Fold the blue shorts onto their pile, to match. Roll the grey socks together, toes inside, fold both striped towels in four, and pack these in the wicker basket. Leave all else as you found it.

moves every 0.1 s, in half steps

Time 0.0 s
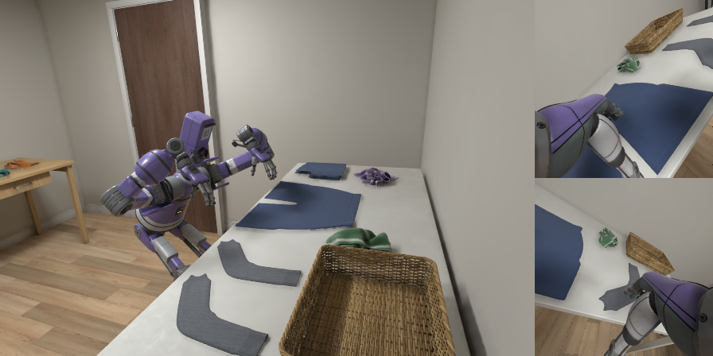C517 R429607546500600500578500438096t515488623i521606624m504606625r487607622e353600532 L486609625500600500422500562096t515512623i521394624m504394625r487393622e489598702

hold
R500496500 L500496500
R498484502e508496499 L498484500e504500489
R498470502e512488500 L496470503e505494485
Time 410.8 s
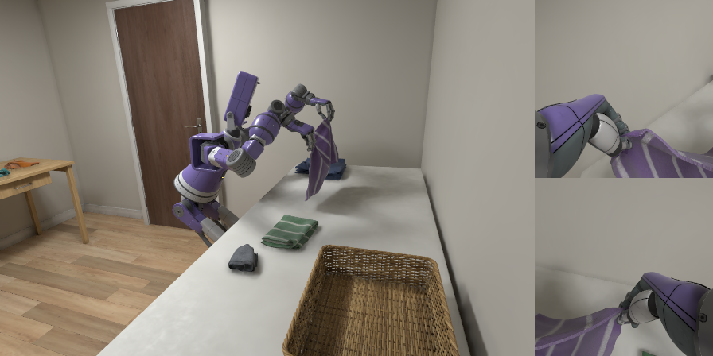C517 R542570602529594517581486443000t514542626i522552626m503548626r487547621e468577565 L574553675530592475417538541001t515463625i521448626m506446626r487453622e524557759

R468484504483474507500e482478491 L474540558504496520500
R468484504483474505500e482482491 L471538556504498520500
R468486504483476505500e484484493 L471536552504498520500
R470488503485478505500 L472534548505498517500
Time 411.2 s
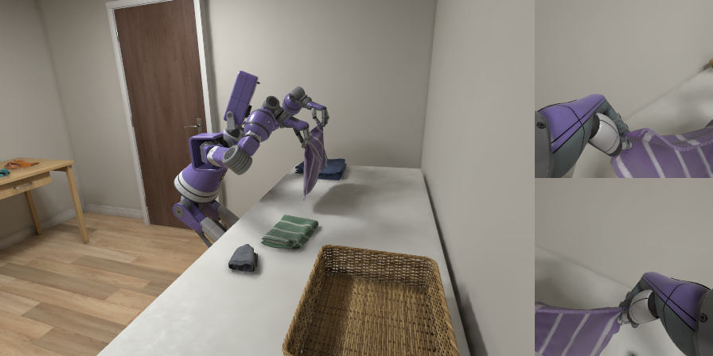C517 R535567603523597510590483460000t514542626i522552626m503548626r487547621e464573563 L567561687517596478412525540001t515463625i521448626m506446626r487453622e519561768

R474492505487480504500e482482493 L475530539505498515500
R480494504489484504500e482480493 L481520530502498512500
R486496502492488503500e485482495 L485514521502498510500
R492500501 L492508512
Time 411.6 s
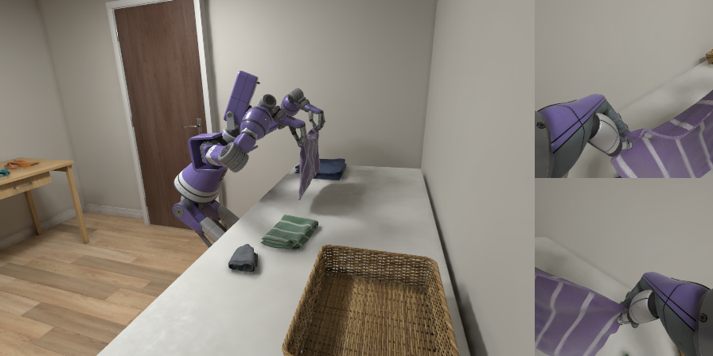C517 R531566603520598505594483471000t514542625i522552626m503548626r487547621e461570562 L563565692510597480410518539001t515463625i521448626m506446626r487453622e516563773

hold
hold
hold
hold
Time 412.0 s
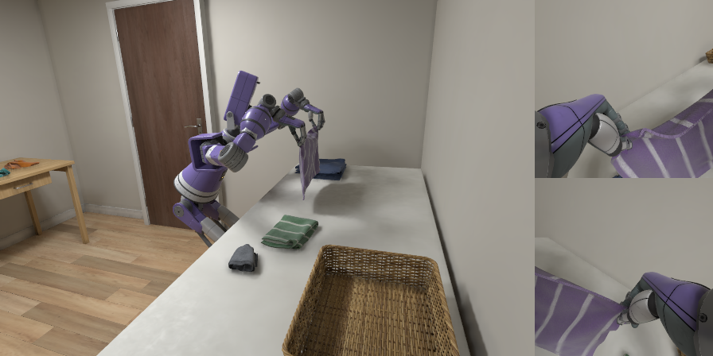C517 R531566603519598505594483471000t514542625i522552626m503548626r487547621e461570561 L563565693510597480410517539001t515463625i521448626m506446626r487453622e516563773

hold
hold
hold
hold
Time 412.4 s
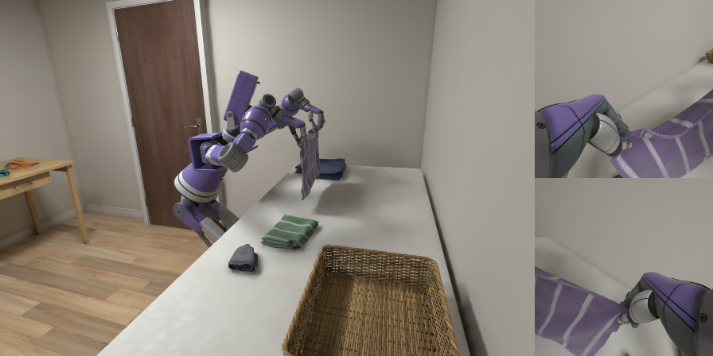C517 R531566603519598506594483471000t514542625i522552626m503548626r487547621e461570561 L563565693510597480410517539001t515463625i521448626m506446626r487453622e516563773

hold
hold
hold
hold
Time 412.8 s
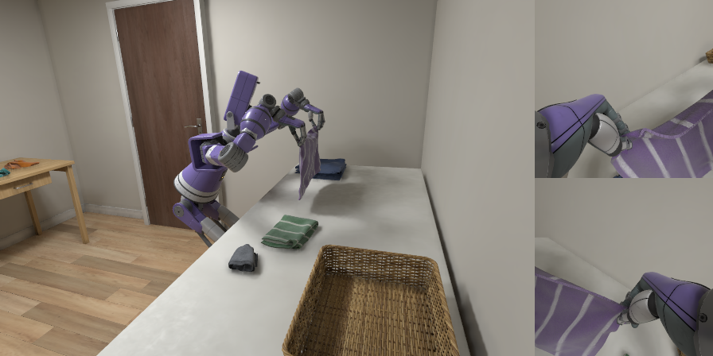C517 R531566603519598506594483471000t514542625i522552626m503548626r487547621e461570561 L563565693510597480410517539001t515463625i521448626m506446626r487453622e516563773

hold
hold
hold
hold
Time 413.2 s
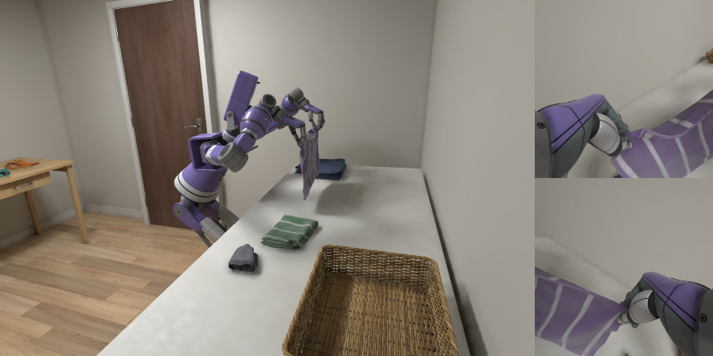C517 R531566603519598506594483471000t514542625i522552626m503548626r487547621e461570561 L563565693510597480410517539001t515463625i521448626m506446626r487453622e516563773

hold
hold
hold
hold
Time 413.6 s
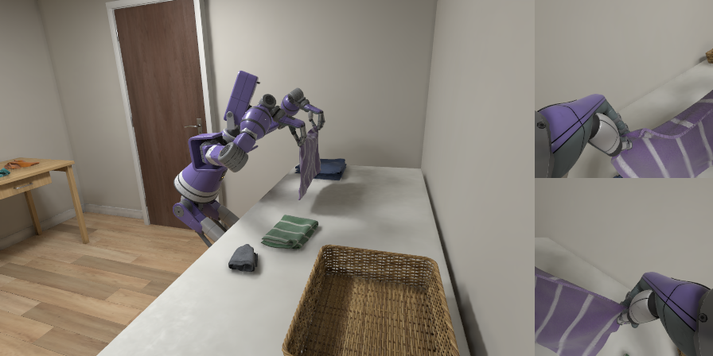C517 R531566603519598506594483471000t514542625i522552626m503548626r487547621e461570561 L563565693510597480410517539001t515463625i521448626m506446626r487453622e516563773

hold
hold
hold
R496502501 L496508503
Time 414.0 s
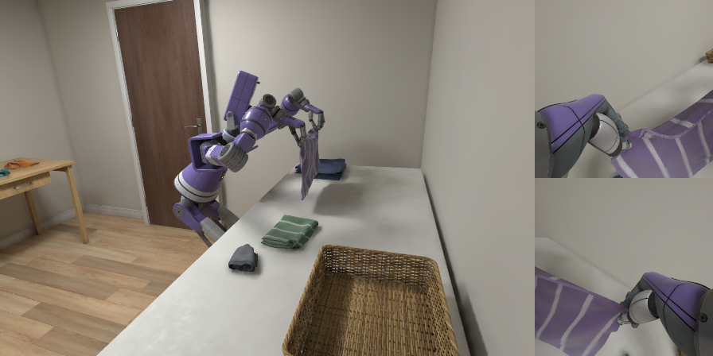C517 R531566603519598506594483471000t514542625i522552626m503548626r487547621e461570561 L563565693510597480410517539001t515463625i521448626m506446626r487453622e516563773

R490504502 L491516506502498502500
R483508505 L484526511504498501500
R477512506500500502500 L480530512504498501500
R473518507501498504500 L476534512504498501500
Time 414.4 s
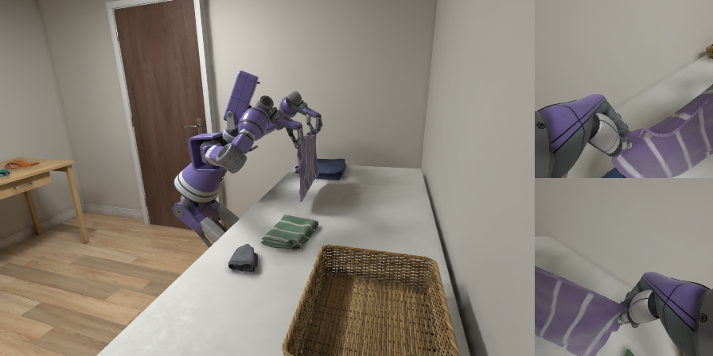C517 R527569604519598506594484471000t514542625i522552626m503548626r487547621e459571561 L560571695510598482409516538001t515463625i521448626m506446626r487453622e514565775

R473522507 L474536513504498501500
R471526509501500504500 L474532511504500501500
R474528511501500504500 L475530509
R489532504501500504500 L489532504503500506500
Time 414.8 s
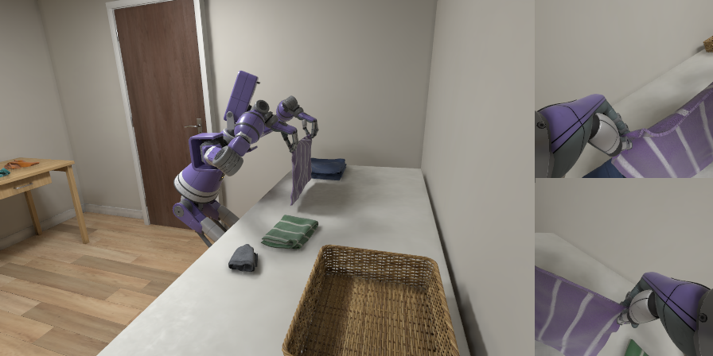C517 R521574606517598506595486472000t514542625i522552626m503548626r487547621e456573559 L554578697509598485409515539001t515463625i521448626m506446626r487453622e511567779

R509534496501500506500 L508534499
R526530489501500506500 L527530491503502506500e507498493
R536522487501498504500 L536524487e512496488
R540516487500498502500 L540514485501500504500
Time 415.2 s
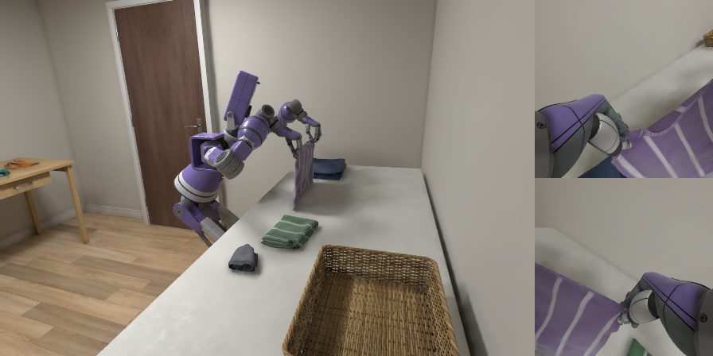C517 R527580604513599507595489472000t514542625i522552626m503548626r487547621e456576559 L560583695506599486409511539001t515463625i521448626m506446626r487453622e512568778

R540516485500500502500 L540516485
R540518485501500504500 L542518486500500502500
R540516485 L540518487502500502500
R540516487500500502500 L540516485502500502500
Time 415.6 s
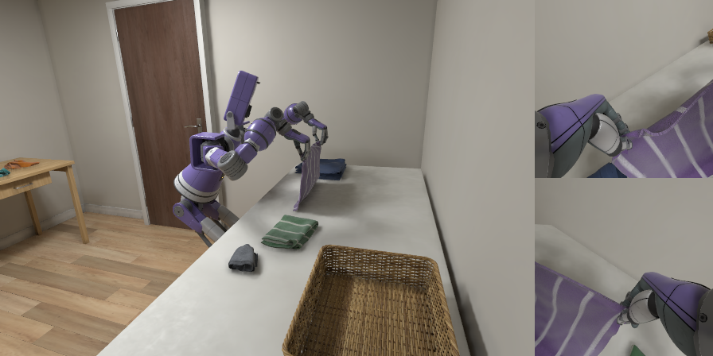C517 R535583601511599507596491472000t514542625i522552626m503548626r487547621e460578560 L568587692504599487409509539001t515463625i521448626m506446626r487453622e516569774

R538518487500500502500 L538518485500500502500
R538520487 L538518487500500502500
R538522487502500502500 L538520487500500502500
R538524485e511504506 L536522485500500502500
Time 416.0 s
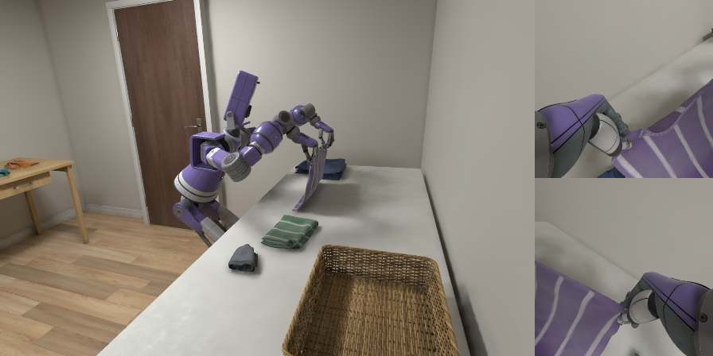C517 R543587599509599509596494472000t514542625i522552626m503548626r487547621e463580562 L576591689502599487408507540001t515463625i521448626m506446626r487453622e520570770

R536524487500500502500 L534524488502500502500
R534524488500500502500 L534526488502500502500
R534526488500500502500 L534528488500500502500
R532528488500500502500 L534530488500500502500
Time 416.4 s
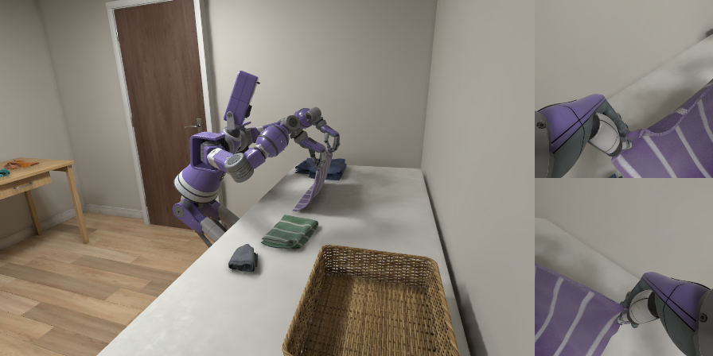C517 R550593596507599509596495472000t514542625i522552626m503548626r487547621e466582564 L583596687500599488408505540001t515463625i521448626m506446626r487453622e524571765

R530530488500500502500 L533530490500500502500e513504481
R530532488 L530530488500500502500e511500482
R530532488500500502500 L528532489500500502500e509504484
R529534491 L528534489e511514484
